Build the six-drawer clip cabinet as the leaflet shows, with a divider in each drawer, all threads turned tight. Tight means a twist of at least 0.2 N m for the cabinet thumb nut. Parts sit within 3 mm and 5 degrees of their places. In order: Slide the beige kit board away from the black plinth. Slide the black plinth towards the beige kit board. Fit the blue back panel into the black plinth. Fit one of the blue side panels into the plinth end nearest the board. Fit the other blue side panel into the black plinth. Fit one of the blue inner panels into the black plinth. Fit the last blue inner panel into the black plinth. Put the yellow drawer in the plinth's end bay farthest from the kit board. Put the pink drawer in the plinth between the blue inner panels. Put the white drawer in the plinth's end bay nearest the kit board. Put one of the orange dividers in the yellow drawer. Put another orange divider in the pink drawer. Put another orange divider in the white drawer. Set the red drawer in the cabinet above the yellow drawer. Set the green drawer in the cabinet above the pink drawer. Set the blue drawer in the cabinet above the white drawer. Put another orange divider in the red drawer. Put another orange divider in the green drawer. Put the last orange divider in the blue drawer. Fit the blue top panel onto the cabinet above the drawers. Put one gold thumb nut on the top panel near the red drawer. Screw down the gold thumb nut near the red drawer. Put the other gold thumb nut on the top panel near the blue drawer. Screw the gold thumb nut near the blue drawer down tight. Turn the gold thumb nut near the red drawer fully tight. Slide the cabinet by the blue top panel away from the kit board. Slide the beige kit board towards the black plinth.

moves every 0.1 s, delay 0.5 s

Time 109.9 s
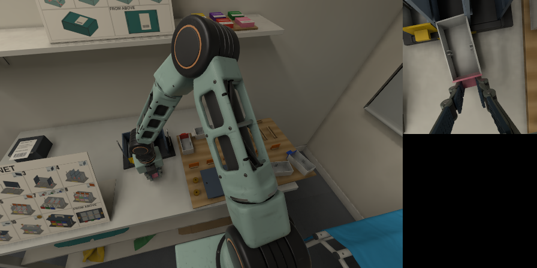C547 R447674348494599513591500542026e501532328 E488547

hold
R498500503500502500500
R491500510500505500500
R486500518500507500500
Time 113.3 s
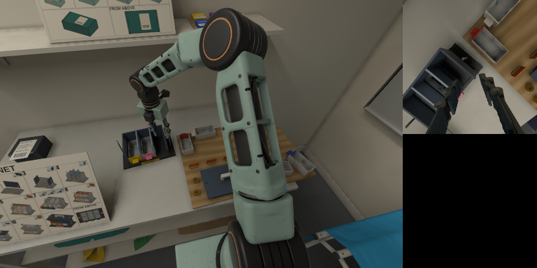C547 R459643390505600508589500455044e513531331 E488547

R534522531502532498500
R524539523502524498500
R515549514502515498500
R507545507502507499500
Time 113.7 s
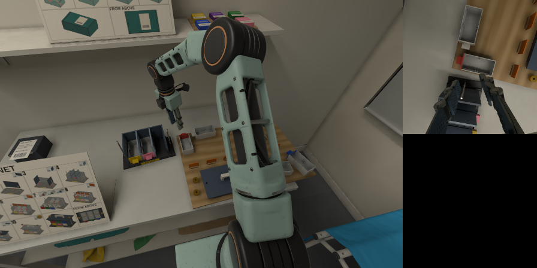C547 R474643404511599505556498417044e514535335 E488547

R502531502
R500516499
hold
hold
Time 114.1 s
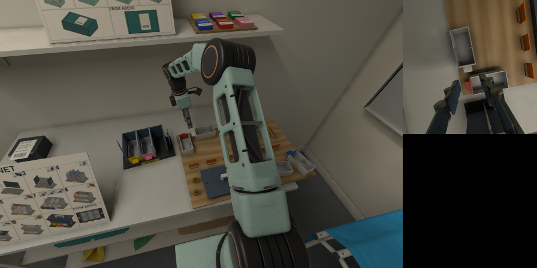C547 R483658412515599502528498404044e512547343 E488547

hold
R501507501
R502514501
R503519501e503512506
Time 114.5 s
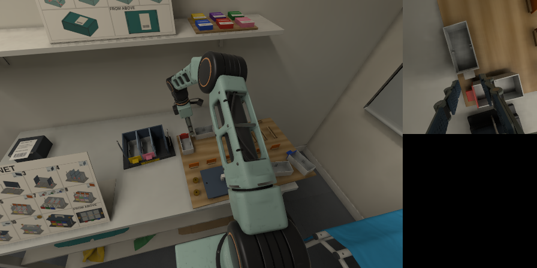C547 R484666413515599503527499404044e511551345 E488547

R503518501
R503518501
R502515501
R501509500
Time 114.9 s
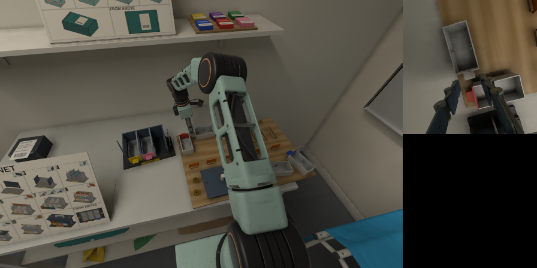C547 R484670413515599504527499404044e510553345 E488547

hold
hold
R500500500500500500460
R500500500500500500460
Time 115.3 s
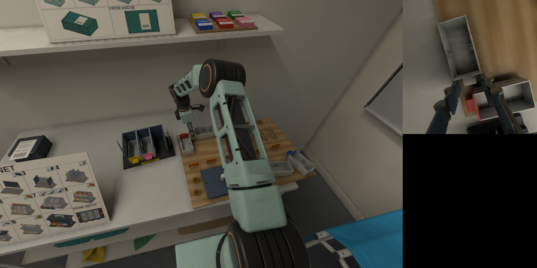C547 R486677413515599503527499404044e511558347 E488547

R500500500500500500460
R500500500500500500467
hold
hold
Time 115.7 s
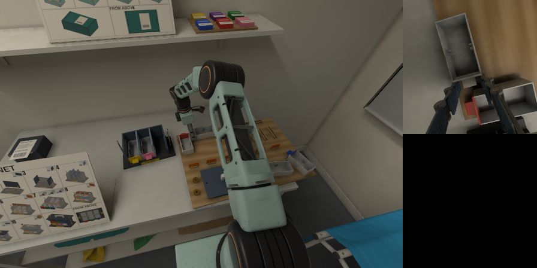C547 R486677413515599504527499404039e511558348 E488547

hold
hold
R500488500
R499474499500499500500
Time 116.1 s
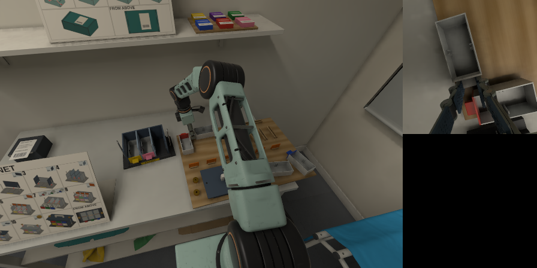C547 R486677413515599504527499404026e511558348 E488547

R497460489499493501500
R494456477498484501500
R490463465498475501500e515458478
R487477455497469502500
R486486451497466502500
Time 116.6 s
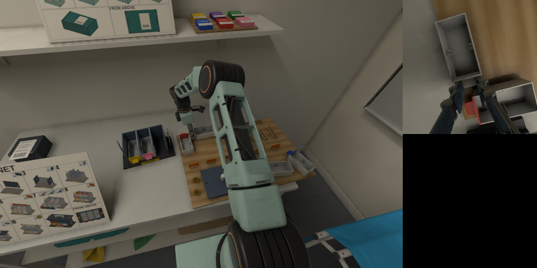C547 R486674413515599504527500404026e512554346 E488547

R486487452498466501500
R485487451498466501500
R486487452498467501500
R486487453499466501500e512479477
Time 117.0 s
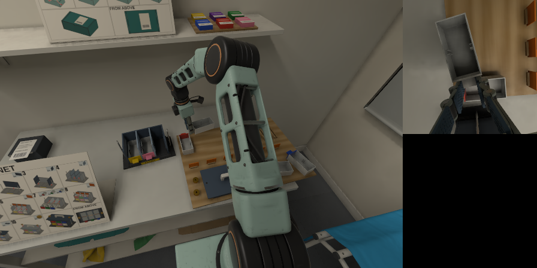C547 R481657399510599506558499419026e517537337 E488547

R486486451500466501500e512480476
R486486451501466500500
R486488453501467500500
R485495454501467500500
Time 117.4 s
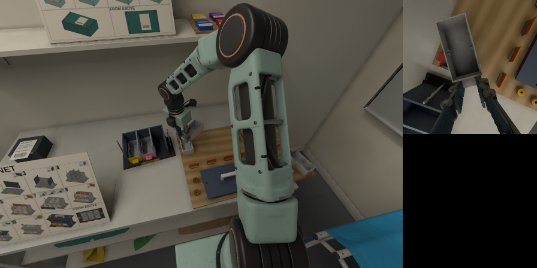C547 R476652381505599509588499452026e521525326 E488547

R485505458502468500500
R488523475501478500500
R492539493500489500500e485518526
R495547504500496501500e480524532
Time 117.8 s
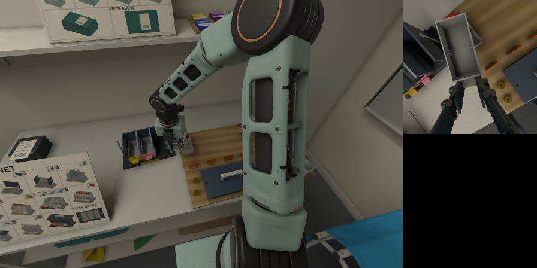C547 R470646360499599512600501502026e524516314 E488547

R496544507
R498537506
R499528506
R500515504
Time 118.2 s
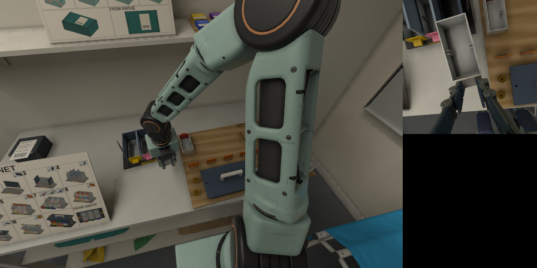C547 R464654346495599513591500541026e520517316 E488547

hold
R500499500500500500500
hold
hold
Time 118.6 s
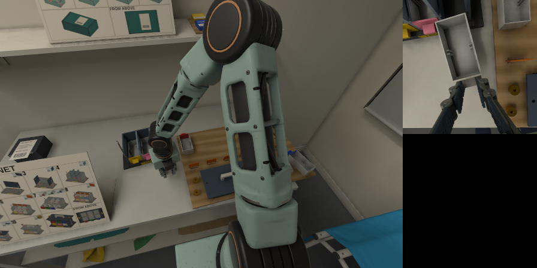C547 R463671348494599513591500542026e511526326 E488547

hold
R500501502
R499503504
R499504504
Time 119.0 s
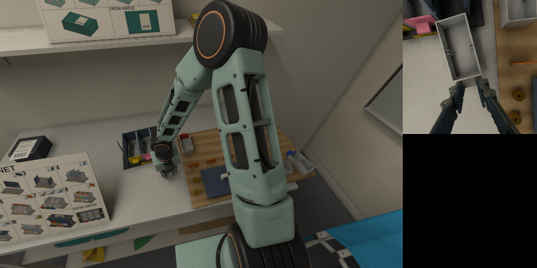C547 R463672348494599513591500542026e511527326 E488547

R499504504
R499502504
R499501505
R500500505
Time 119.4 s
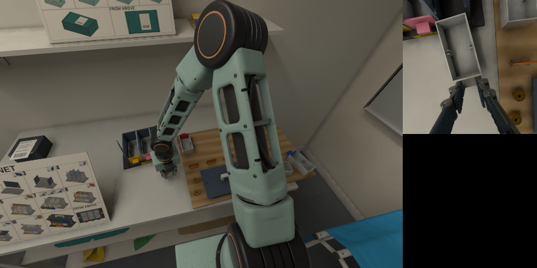C547 R463673349494599513591500542026e510528327 E488547

R500500504
R499500503
R498500504500501500500
R497500505500502500500
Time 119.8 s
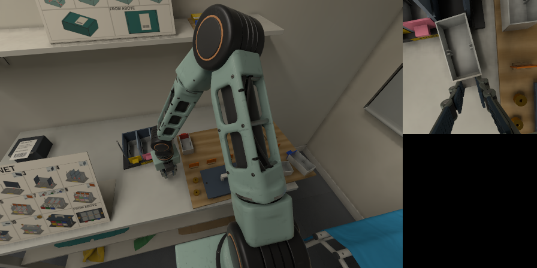C547 R462674351494599513591500542026e510529328 E488547

R496500504500502500500
R497500502
hold
hold
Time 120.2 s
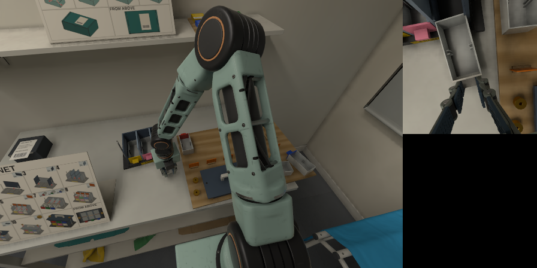C547 R462674353494599513591500542026e511530329 E488547

R493500508500504500500
R487500516500507500500
R485500524500505500500
R487500528501503501500e503516514
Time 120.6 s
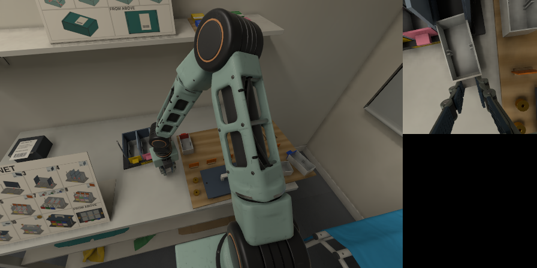C547 R461674354494599513592500540026e510530330 E488547

R488501532e504518515
R488501533
R490500530
R492501523
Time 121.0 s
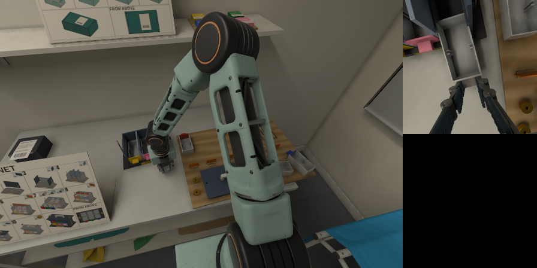C547 R457674360495599513594500534026e509534332 E488547

R495501513
hold
R500500501
hold
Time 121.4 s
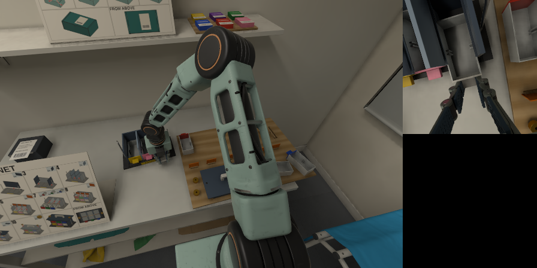C547 R452674373495599513595501532026e511541338 E488547

R500501500500500500510
hold
hold
hold
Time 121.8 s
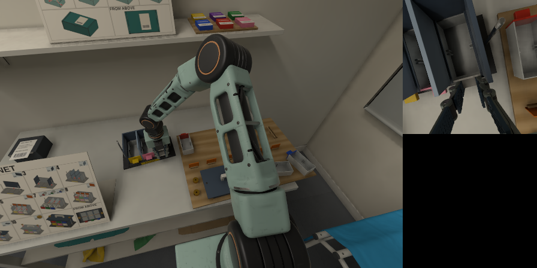C547 R450674377495599514595501532026e510543340 E488547

hold
hold
R502490494
R506479489500501500484
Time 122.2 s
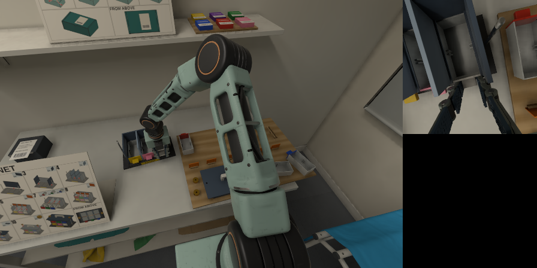C547 R450674377495599514595501532036e510543340 E488547

R515467493500504500500
R526462500499508501500
R543473506497513502500e536480487
R556490508496518502500e538488491
R563500509497520502500e535491492
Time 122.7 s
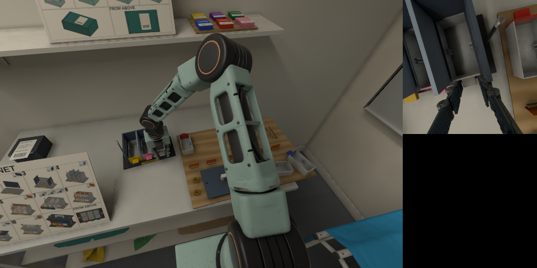C547 R451670374495599514595501532034e512539337 E488547

R564502509497521501500e534493492
R564501509497521501500
R563502509497521501500
R564502508497521501500
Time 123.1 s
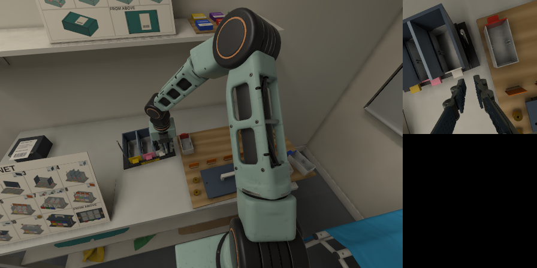C547 R468659376495599512599503514020e525529331 E488547

R563501508497520501500
R563501509497520501500e531502492
R563501509498520500500e530505493
R565502509498521500500
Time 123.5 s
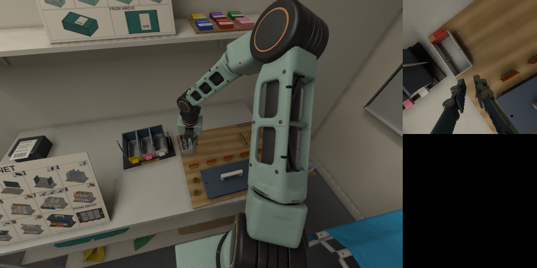C547 R493659379496599510599506486020e539527326 E488547

R563502508497521500500
R564502509497521500500
R563501509498520500500
R564501509498521499500e523511497
